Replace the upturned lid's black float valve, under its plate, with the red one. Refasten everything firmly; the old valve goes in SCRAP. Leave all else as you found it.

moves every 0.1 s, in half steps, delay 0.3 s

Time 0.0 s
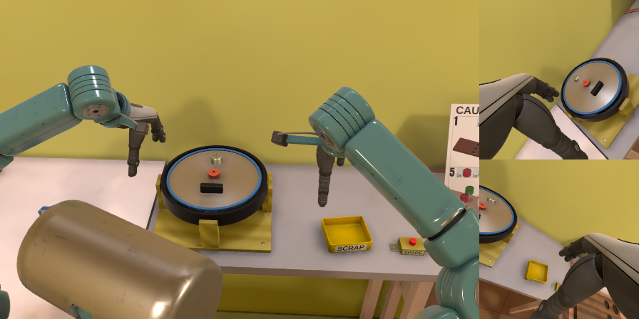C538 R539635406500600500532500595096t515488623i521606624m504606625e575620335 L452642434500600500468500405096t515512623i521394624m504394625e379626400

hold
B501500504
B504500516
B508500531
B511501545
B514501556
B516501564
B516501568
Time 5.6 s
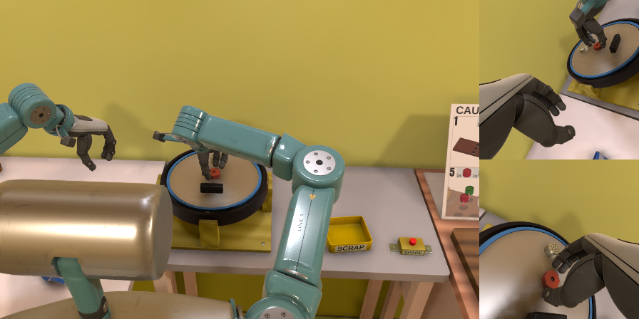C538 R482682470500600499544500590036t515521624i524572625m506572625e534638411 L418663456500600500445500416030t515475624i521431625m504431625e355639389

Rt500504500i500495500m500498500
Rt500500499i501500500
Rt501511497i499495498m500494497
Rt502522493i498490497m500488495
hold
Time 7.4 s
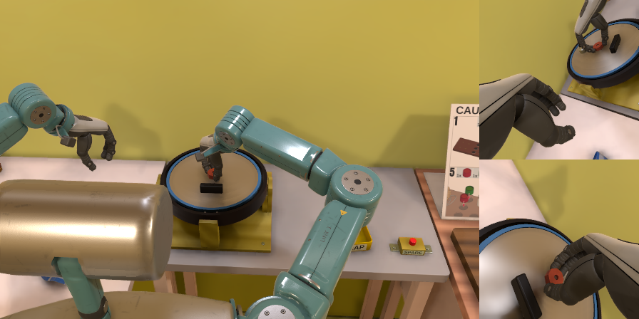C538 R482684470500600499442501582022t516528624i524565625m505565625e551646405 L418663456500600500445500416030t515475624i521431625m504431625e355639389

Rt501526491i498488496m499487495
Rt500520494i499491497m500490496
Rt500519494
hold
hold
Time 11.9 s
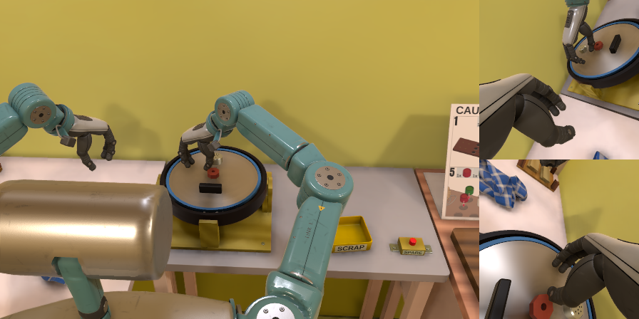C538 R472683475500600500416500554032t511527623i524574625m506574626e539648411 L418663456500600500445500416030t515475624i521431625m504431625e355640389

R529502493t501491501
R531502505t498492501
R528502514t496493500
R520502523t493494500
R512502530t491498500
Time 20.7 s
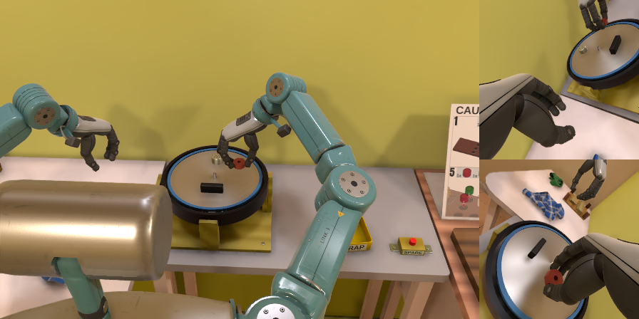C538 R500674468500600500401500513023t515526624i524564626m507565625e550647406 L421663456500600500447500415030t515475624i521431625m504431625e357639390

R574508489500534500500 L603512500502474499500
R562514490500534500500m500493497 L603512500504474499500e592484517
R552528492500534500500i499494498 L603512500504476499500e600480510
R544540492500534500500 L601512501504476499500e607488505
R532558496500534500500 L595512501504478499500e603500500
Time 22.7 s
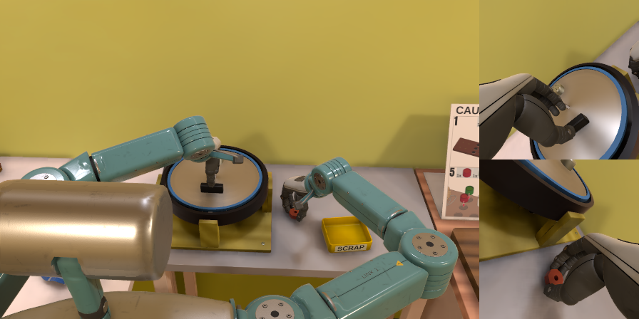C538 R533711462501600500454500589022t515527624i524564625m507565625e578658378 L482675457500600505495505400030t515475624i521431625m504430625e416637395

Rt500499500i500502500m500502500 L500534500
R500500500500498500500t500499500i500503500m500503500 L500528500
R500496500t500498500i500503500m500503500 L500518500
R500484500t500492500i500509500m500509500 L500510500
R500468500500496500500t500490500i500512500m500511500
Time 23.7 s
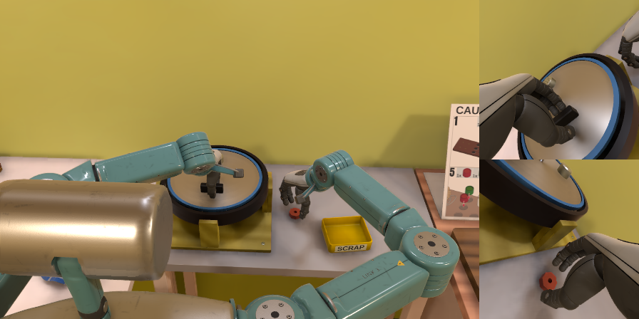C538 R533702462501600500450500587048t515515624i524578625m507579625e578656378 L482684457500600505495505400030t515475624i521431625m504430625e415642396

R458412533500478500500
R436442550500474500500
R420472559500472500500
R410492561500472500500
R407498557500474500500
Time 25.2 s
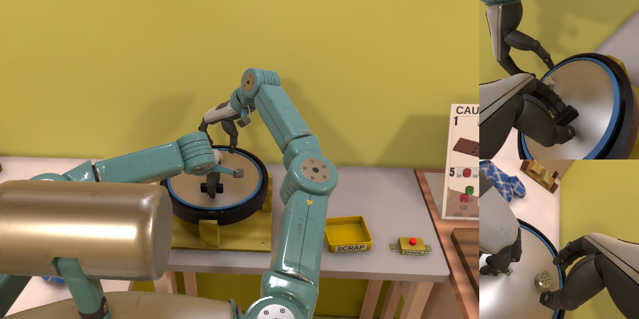C538 R484676486500600500410500545050t515514624i524579625m507579625e530645414 L482684457500600505495505400030t515475624i521431625m504430625e415642396

hold
hold
R502508499t500504500i499497500m500497500
R502516499t500506500i499495500m500495500
R502522499t500506500m500495500
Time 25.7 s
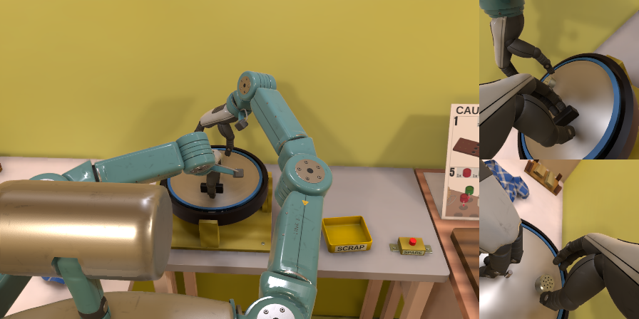C538 R483678486500600500409500542050t515514624i524579625m507579625e529646414 L482684456500600505495505400030t515475624i521431625m504430625e415642396

R502526499t500505500i500496500m500495500
R502522499t500504500i500496500m500495500
R500514500t500503500i500496500m500495500
Rt500504500i500496500m500495500
Rt500504500i500496500m500495500
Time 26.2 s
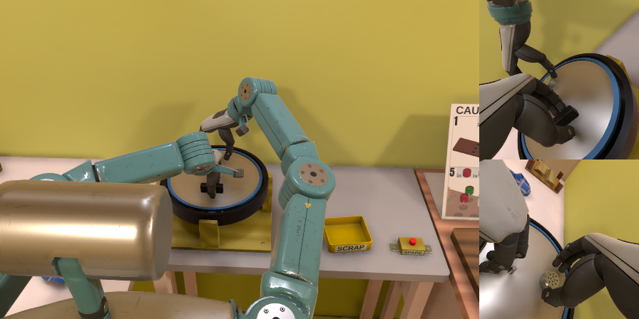C538 R483682486500600500409500542038t515520624i523574625m507574625e531648414 L482684456500600505495505400030t515475624i521431625m504430625e415642396

Rt500504500i500496500m500495500
Rt500499500i500496500m500495500
Ri500496500m500500499
Rt500507498i500498499m500496498
Rt502523493i499491497m499489495
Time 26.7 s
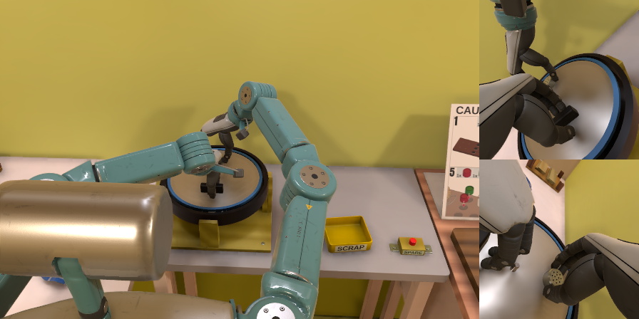C538 R483684486500600500409500542027t515525624i524568625m507567626e531649414 L482684456500600505495505400030t515475624i521431625m504430625e415642396

Rt503530490i498487496m499485494
Ri498487496 Lt500493500i500507500m500507500
Rt503529490i498486496m499485494 Lt501487500i501508500m500509500
Rt504532487i498485495m499483493 Lt501486500i501508500m500510499
Rt503527490i498488496m500486494 Lt501487499i500509499m500511498
Rt503529490i498487496m500485494 Lt501487498i499510498m500511497
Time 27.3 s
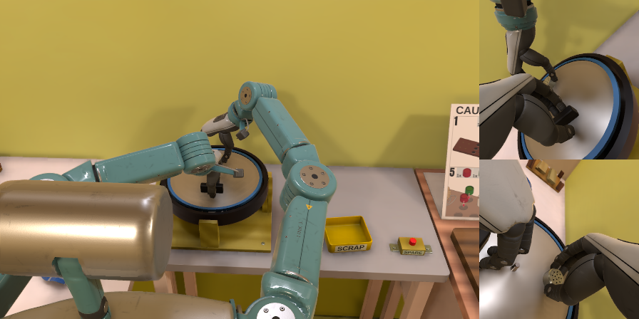C538 R483684486500600500409500542022t515527624i524565625m506565625e531649414 L482684456500600505495505400023t515472624i521434625m504434625e415642396

Rt503527490m500486494 L500500500t502481495i499510498m500512497
Ri498488496 Lt502477493i499510498m500513495
Lt502475491i499511497m501514493
Lt501474490
Lt501473490
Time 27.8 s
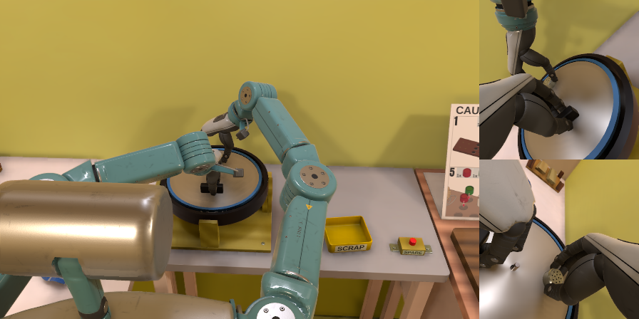C538 R483684486500600500409500542022t515527624i524565625m506565625e531649414 L482684456500600505495505400008t516464626i521441626m503441626e415642396

Lt500472489
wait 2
R500498500 L500508500
R500496500 L500516500
R500494500 L498520501
R500492500t503530488i498486495m499484493 L498524501498500501500e501504502
R500488500t504534486i497484494m499482492 L498526501
R501484502t504537483i497482493m499480490 L498526501
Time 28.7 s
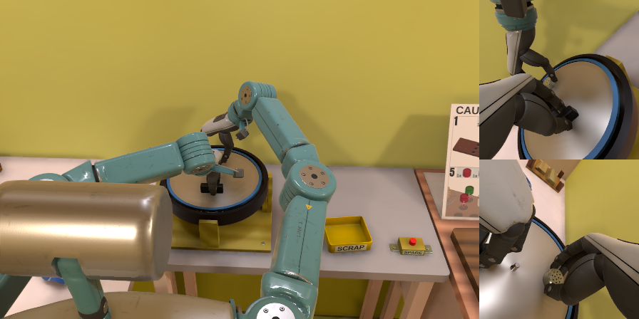C538 R483684486500600500409500542022t515527624i524565625m506565625e531649414 L482684456501600506495506400008t515464626i521441626m504441626e415642396

R499482503
R499492503t504534486i498483494m501482492
Rt502527490i498486495m502485493 L501526502
R501500504t502526491i498487496m501486494
hold
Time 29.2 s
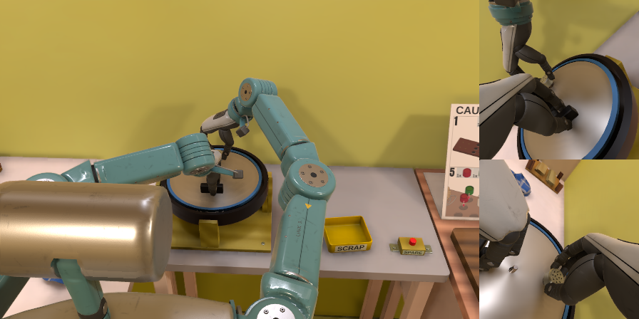C538 R483681486500600500409500542021t515528624i523565625m504564625e530648414 L482684456501600506495506400007t515463626i521441626m504441625e415641396

Rm499486494
hold
hold
hold
R500504506
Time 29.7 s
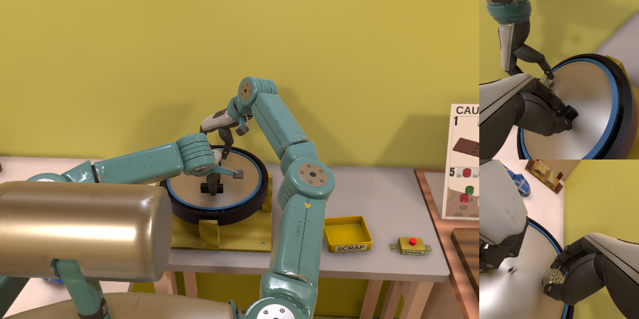C538 R483681486500600500409500542022t515527624i523565625m506564625e530648414 L482684456501600506495506400007t515463626i521441626m504441625e415641396

hold
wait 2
R503488503t501526491i499488496m499487494 L499514503
R509476501t501525492 L500502500498500501500
R528468497500506500500t501523492i498489497m500488495 L500502500
R556470490500514500500i498490497 L500502500
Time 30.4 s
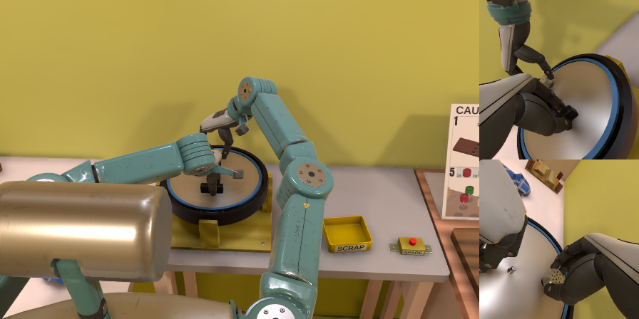C538 R483681486500600500409500542022t515527624i523565625m506564625e529647414 L482684456501600506495506400007t515463626i521441626m504441625e415641396

R583480484500518500500t501522493
R599494482498522501500e585498464
R607502486498524501500t501523493
R609502494500524500500t501521493i498490497m499489495
R610504502500526500500
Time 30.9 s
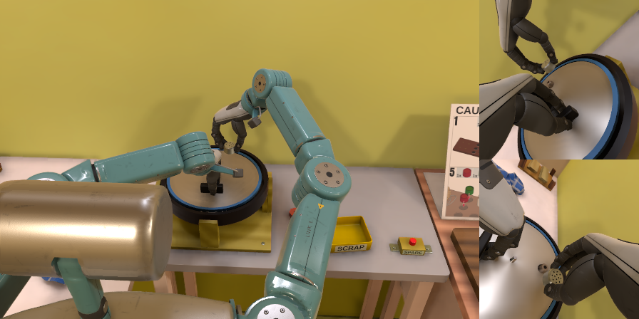C538 R494674485500600501413500550023t515527624i524565625m507565625e539646411 L482684456501600505495505400008t515464626i521441626m504441626e415641396

R607510505498526501500 L500502500503500501500
R593534508497528499500 L500494500504500501500
R574564508499530498500 L500482500508500499500
R544588505500528500500e537532471 L498466501510500499500
R519600500500526500500e531532473 L496454499510500499500
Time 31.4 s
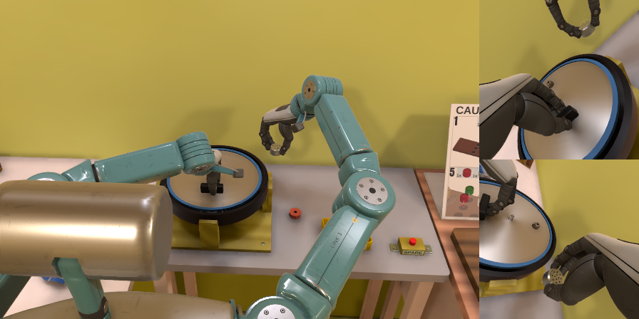C538 R524675483499600500427500569023t515527624i523565625m506565625e556647402 L482684456500600506495506400008t515463626i521441626m504441626e415641396

R504598499500524500500 L482442497508500499500
R500590500500520500500 L463438497
R498574501500514500500 L434460496
R500556500502510499500 L408486494e404484510
R498536501 L395498494e392486504
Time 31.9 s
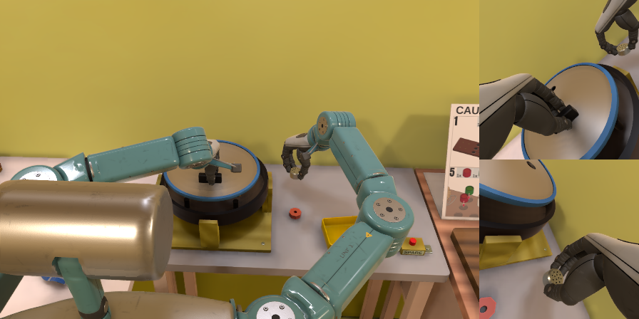C538 R535700484500600499449500586023t515527624i523565625m506565625e564657395 L480673456501599514494514401008t515463625i521440627m504440626e409634396

R499522498 L394498492
R499510498500500500500 L394500492
L395500494
Rt500522493 L396500496
R500502500t500521494m500489496 L397500494e411502472
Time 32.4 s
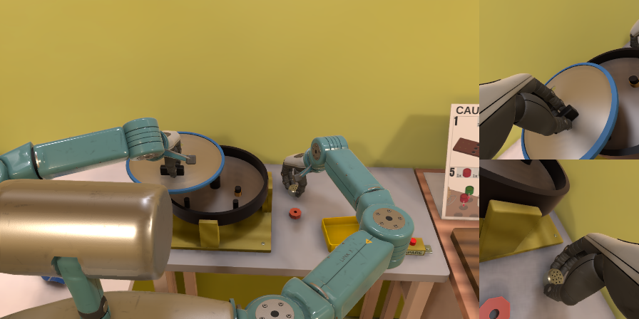C538 R534711484500600500454500589023t515527624i523565625m506565625e565660394 L457669455501599514494514401008t515463625i521440627m504440626e387632397

L399498495
Rt501522493 L406498495
Rt502526491i499488496m500487494 L421498496
Rt502524492i499489497m500487495 L438498497
Rt501521493i499491497m500489495 L460498498
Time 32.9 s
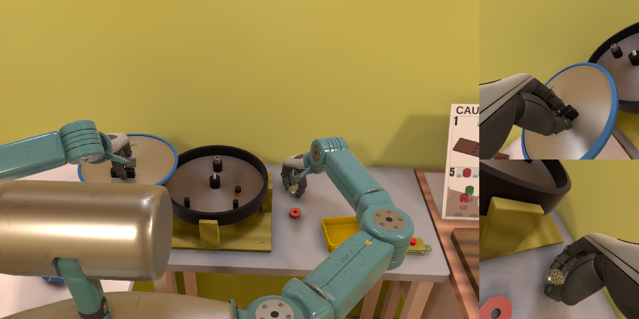C538 R534711484500600500454500589023t514527624i523565625m506565625e565660394 L429669453501599514494514401008t515463625i521440627m504440626e361634390

L476500497
L489500499
Rt502523493i498491497m499488496
Rt502521494m499489496
Rt502523493m499488495
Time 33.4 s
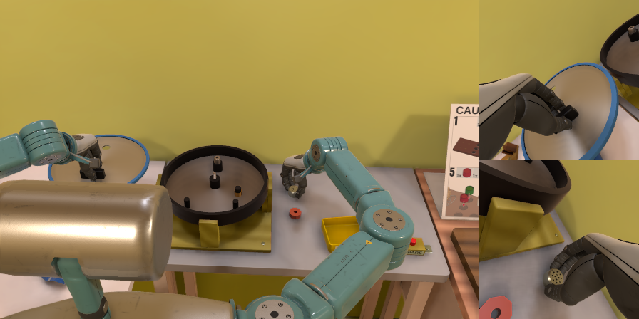C538 R534711484500600500454500589023t514527624i524564625m507565625e565660394 L414669452501599514494514401008t515463625i521440627m504440626e349636384

Rt502518495i498492498m499490497
R500502500500502500500t500506499i500497499m500497499
Rt500499500i500501500m500501500
R500502500500502500500t500499500i500501500m501501500
Rt500499500i500502500m500502500
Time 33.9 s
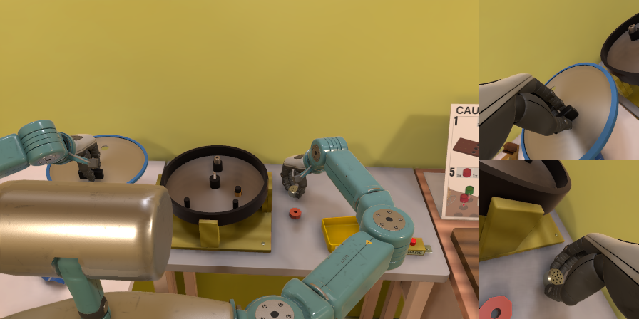C538 R534711484500600500454500589023t514527624i524565625m506565625e565660394 L414669452501599514494514401008t515463625i521440627m504440626e349637384

Rt500498500i500502500m500502500
Rt500495500i500506500m500507500
R500500500500498500500t501490500i500512500m500512500
R500496500t501491500
R500486500
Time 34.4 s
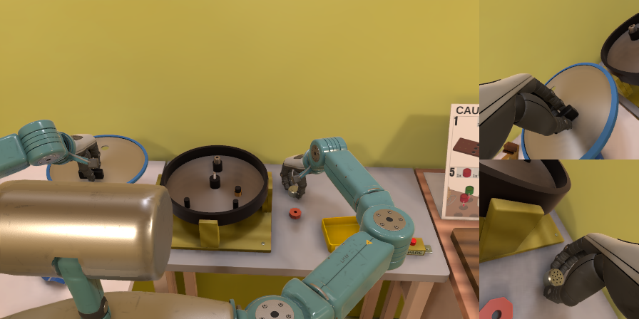C538 R534711484500600500455500589028t514524624i524567625m507568625e565660394 L414669452501599514495514401008t515463625i521440627m504440626e349637384

R500472500
R500450500
R500430500
R500414500e497462503
R498404501
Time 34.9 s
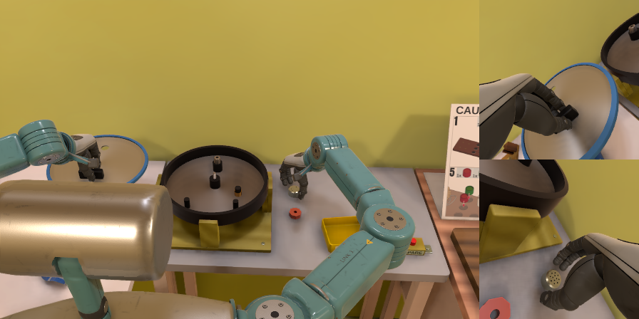C538 R534707484500600500455500589050t515514624i524579625m507579625e565658394 L414669452501599514494514401008t515463625i521440627m504440626e349637384

R489402493
R475410483
R454432469
R433458455
R422484448e511490488
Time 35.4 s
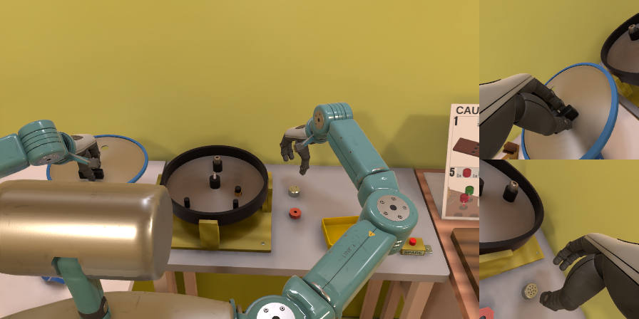C538 R533686484500600500455500589050t515514624i524579625m507580625e564650395 L414669452501599514495514401008t515463625i521440627m504440626e349636384

R422500448e508490491
R430506451
R438504457
R451504465
R462504474
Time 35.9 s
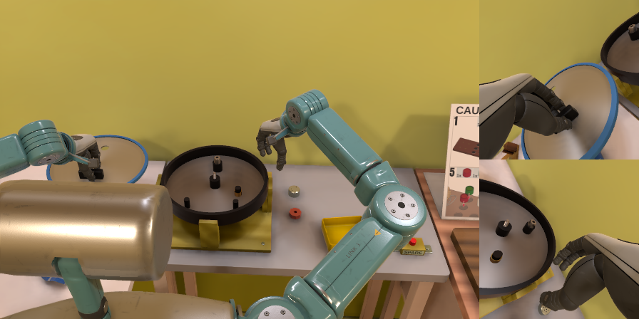C538 R514676471500600500455500589050t515514624i524579625m507580625e566646392 L414669452501599513494514401008t515463625i521440627m504440626e349636384

R474504483
R484502488
hold
hold
R500500500
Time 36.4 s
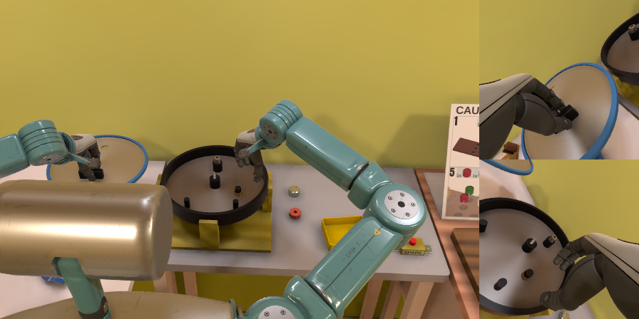C538 R504677464500600500455500589050t515514624i524579625m507580625e566646393 L414669452501599514494514401008t515463625i521440627m504440626e349636384

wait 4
R499498498
hold
hold
hold
R496508499t500506500i500495500m500495500
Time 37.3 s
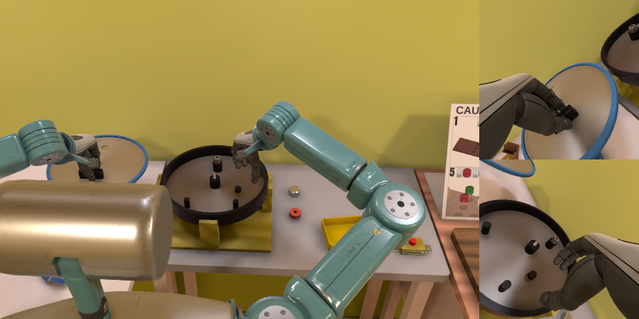C538 R503677463500600500455500589050t515514624i524579625m507580625e566646393 L414669452501599514494514401008t515463625i521440627m504440626e349636384

R489518497
R480534496m500495500
R473544496t500504500i500496500m500495500
R477544499t500504500i500496500m500495500
R485538499m500495500
R493526498t500504500i500496500m500495500
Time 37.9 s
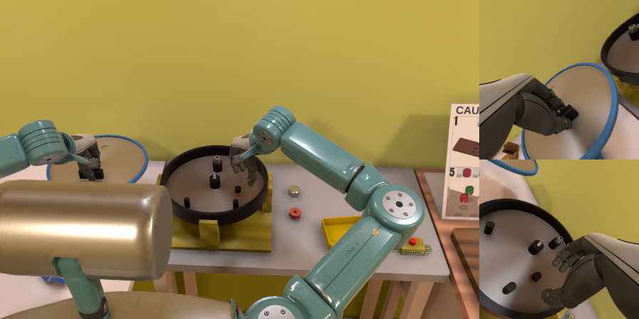C538 R500681462500600500455500589040t515519624i524575625m506575625e565647394 L414669452501599514495514401008t515463625i521440627m504440626e349636384

R497516499t500504500m500495500
R500508500t500504500i500497500m500495500
Rt500504500i500496500m500495500
Rt500504500m500495500
Rt500504500i500496501m500495500
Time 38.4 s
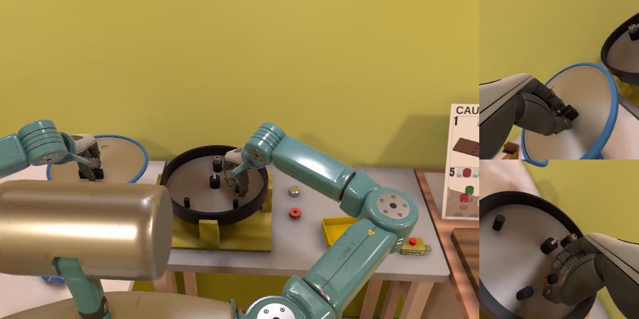C538 R497690462500600500455500589027t515525624i524569625m506566625e564651395 L414669452501599514494514401008t515463625i521440627m504440626e349636384

Rt500504500i500496500m500495500
Rt500504500i500495500m500495500
Rt500504500i500494500m500495500
Rt500505500m500500499
Rt499500500i500495500
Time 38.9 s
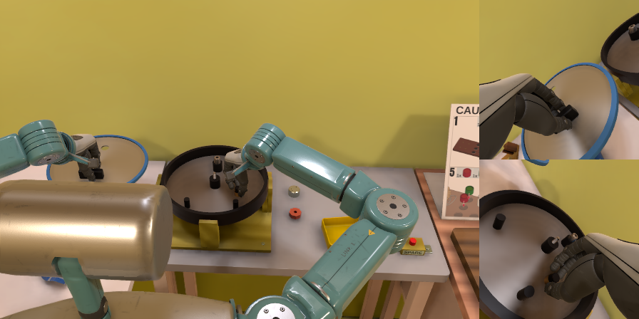C538 R497690462500600500455500589015t515531624i524563625m506559626e564651395 L414669452501599514494514401008t515463625i521440627m504440626e349636384

Ri500494500
Rt500503500i499499500m500499500
Rt501509498i499498499m500497499
R500498500t501510497
R500488500t501509497i499497498m500496498e498488501
